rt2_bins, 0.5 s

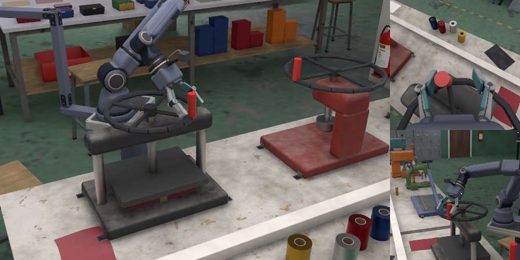R 302 339 354, 15 69 -71, 98 -22 0, 75. Camera 1454 717 934, -84 -27 -47, -31 95 1

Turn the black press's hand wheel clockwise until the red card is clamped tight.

0 124 107 164 128 128 128 0
